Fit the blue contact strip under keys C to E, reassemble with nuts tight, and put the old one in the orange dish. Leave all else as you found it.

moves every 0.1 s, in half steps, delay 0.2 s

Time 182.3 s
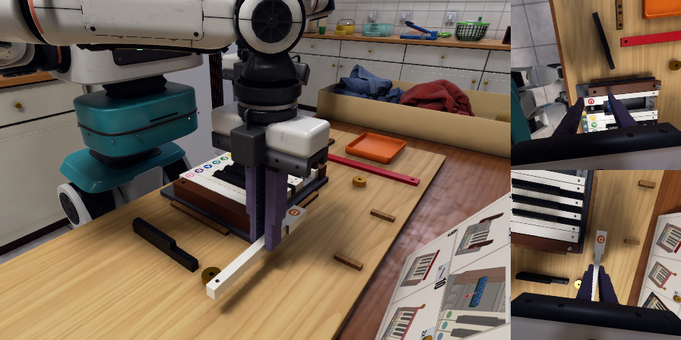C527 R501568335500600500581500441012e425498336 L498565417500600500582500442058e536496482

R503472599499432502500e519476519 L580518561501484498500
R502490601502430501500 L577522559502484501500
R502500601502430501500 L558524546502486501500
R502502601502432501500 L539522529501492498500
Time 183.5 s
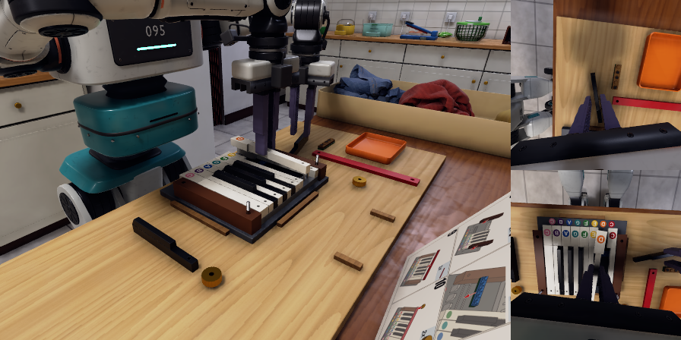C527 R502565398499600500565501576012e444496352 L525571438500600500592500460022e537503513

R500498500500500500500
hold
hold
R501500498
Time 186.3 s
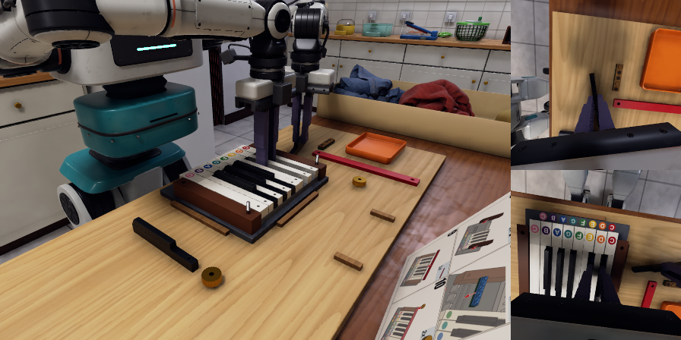C527 R502572399500600500562500578016e445498352 L525576438500600500592500460010e537505512

R500486500 L500486500
R497470497 L500472500
R485462482 L500460500e496478499
R473464463500500500506 L499456497500496500500e496474499
R456474440 L490458480500480500500
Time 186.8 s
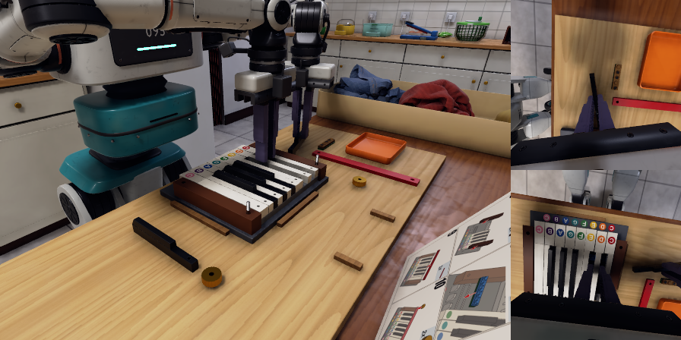C527 R501567398500600500562500578016e443496351 L525570438500600500592500460010e537502513

R442482424 L483462458500462500500
R437490416 L474462436502440501500
R437496416 L466460418500422500500
R438502418e416504455 L462466410500414500500e488458402
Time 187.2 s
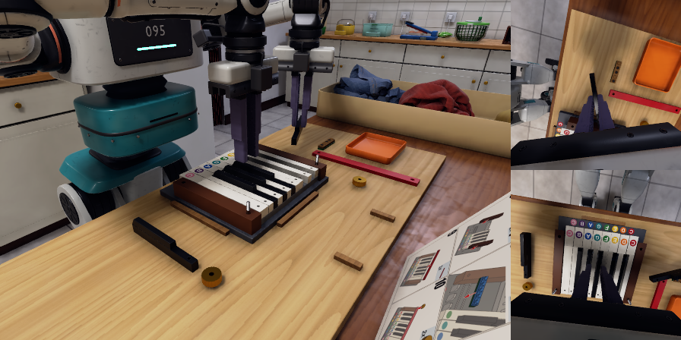C527 R491562385500600500562500578022e433494342 L523562432500600500598500480010e537498508

R438508418 L463476408500412500500e481460404
R436514418 L463502408500412500500e479478405
R437520416 L465530413498416499500e478494412
R439524416 L473542433498436499500
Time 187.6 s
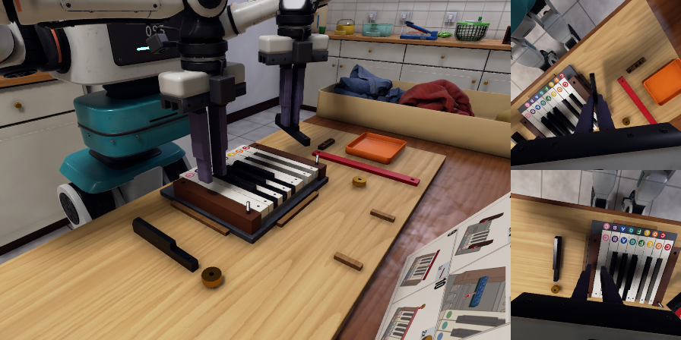C527 R477563366501600500562499578022e413496331 L514556412500600501590500544010e535490487

R439526421 L482540455498458499500
R452526438 L493524478497478501500
R470522460 L499508496
R487512483
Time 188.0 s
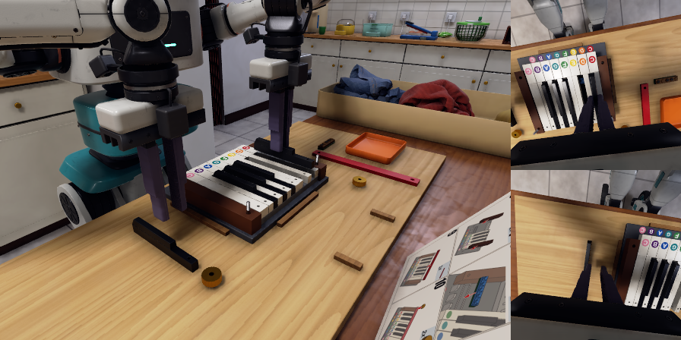C527 R464569348500600501562499578022e394501326 L509564399500600501563499578010e531490470

R497504497
R500500500
R500500500
hold
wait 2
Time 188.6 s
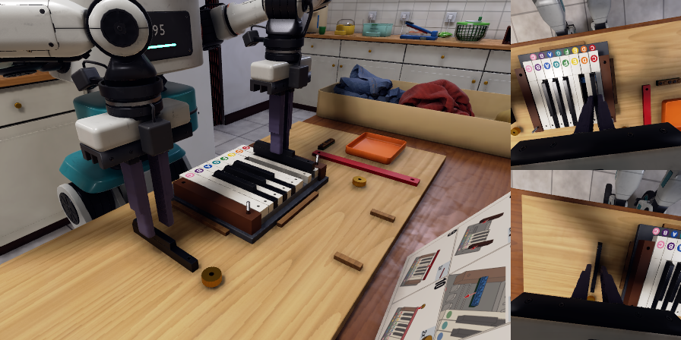C527 R461571345500600500562500578022e389503325 L509564399500600500562500578010e531491470

R500502500
R499506502 L501502498
R499508504 L501506498
R499508502 L500510500
R500508500 L500512500
R498510499 L500512500
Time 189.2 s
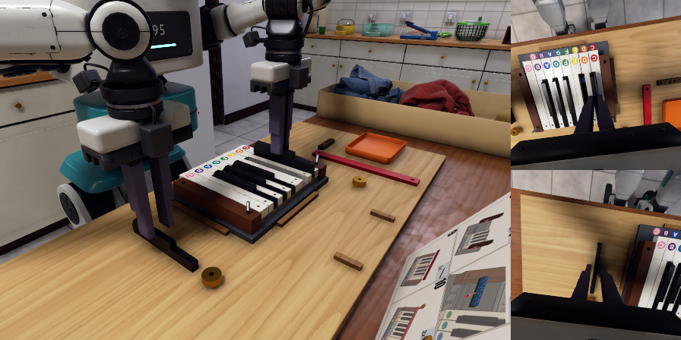C527 R461572345500600500562500578022e389504325 L509565398500600500562500578010e531491470

R498510499 L500510500
R500508500 L500510500
R500508500 L500510500
R500508500 L500510500
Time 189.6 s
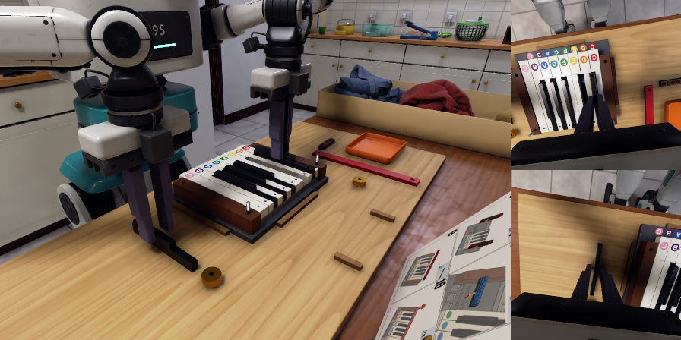C527 R461574345500600500562500578022e389505325 L509568398500600500562500578010e531493470

L500506500
hold
R500500500500500500486 L500502500500500500506
hold
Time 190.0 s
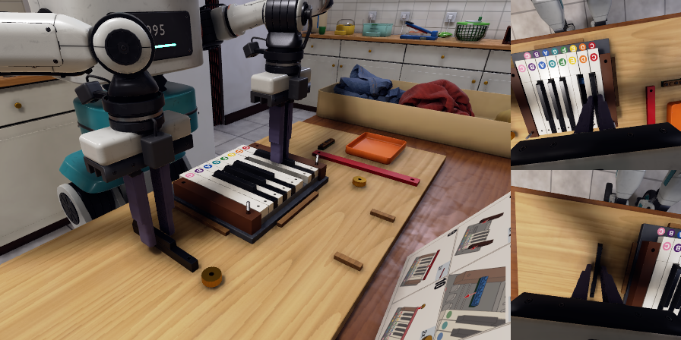C527 R461575345500600500562500578022e389505325 L509570398500600500562500578010e532494470

hold
hold
hold
R500500500
hold
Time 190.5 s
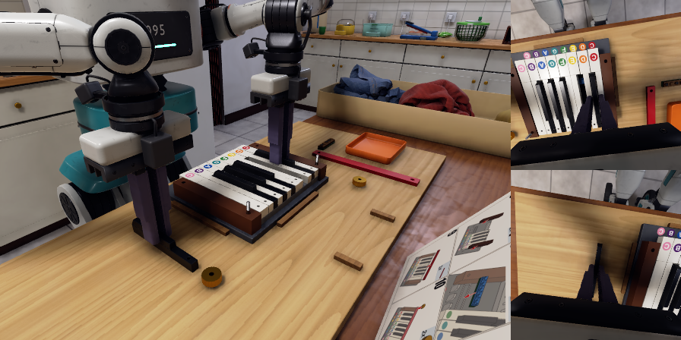C527 R461575345500600500562500578010e389505325 L509570398500600500562500578016e532494470

hold
R500486500 L500482500
R500472500 L504466501
R500462500 L523464506
R503458503 L548470513500500500521
R515458516 L578474519e508492532
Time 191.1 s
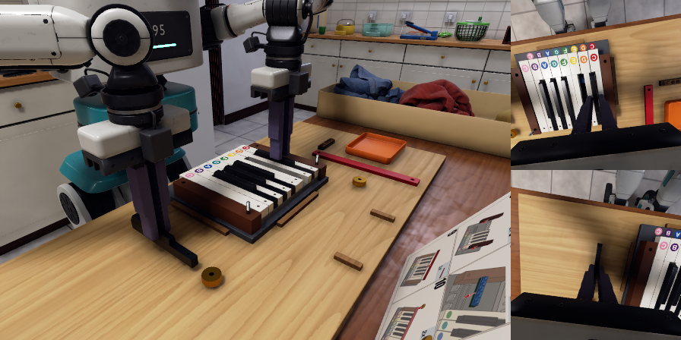C527 R461572345500600500562500578010e389504325 L510566398500600500562500578016e531492470

R531462532e538472507 L600478523e510496538
R548460551e560466511 L608496526e513510534
R561458566e579466517 L609518528e513520528
R567464573e585470524 L610536526
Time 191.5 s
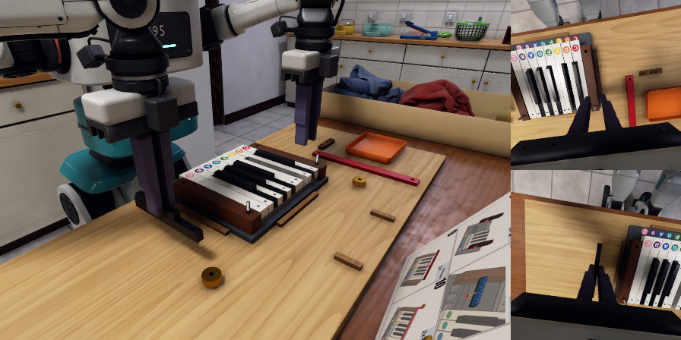C527 R466562350500600500562500578010e397498327 L529560403500600500562501578037e534492479

R567472573e587474531 L606544525
R567486573 L581542518
R567500573 L553534513
R567510573 L525518507
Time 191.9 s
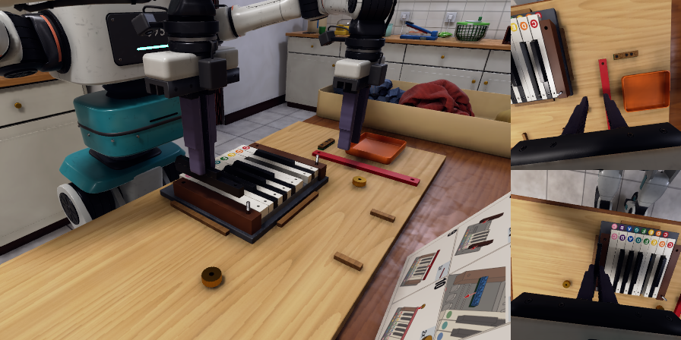C527 R480555366499600500562501578010e416492333 L552568409499600500562501578037e536498482

R568514571
R566520570 L501500498
R562526569e568506552
R551532554e549510541
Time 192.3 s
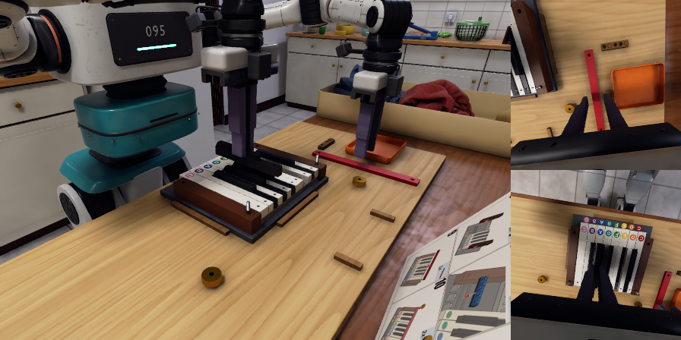C527 R494557380499600500562501578010e430492341 L557571410499600500562500578037e537500483

R534534536e531514526
R515522516
hold
hold
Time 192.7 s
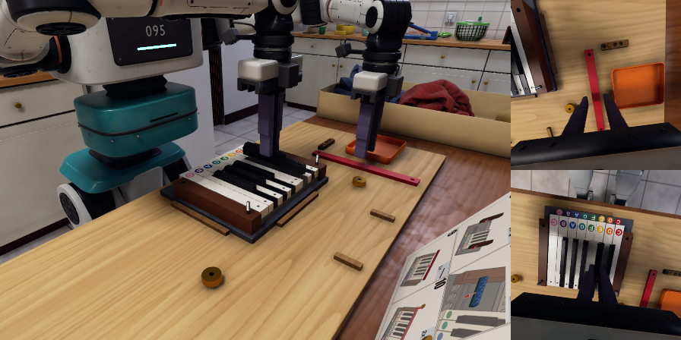C527 R505564393499600500562501578010e443495351 L557571410500600500562500578037e537500482

hold
hold
hold
hold
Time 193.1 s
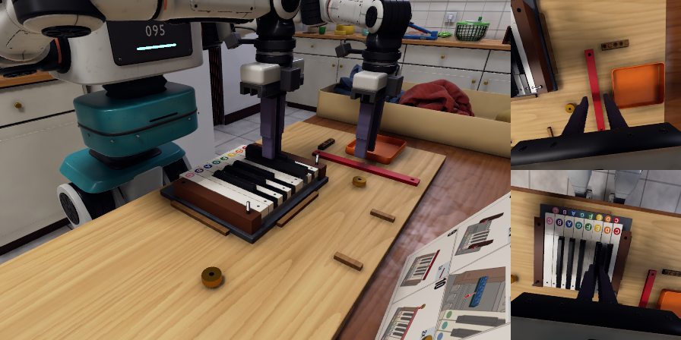C527 R505564393500600500562500578010e443495351 L557571410500600500562500578037e537500483

R500502500 L500502500
R500504500 L500506500
R498506499 L500510500
R498506499 L499512502
R500506500 L499512502
R502508501 L500510500
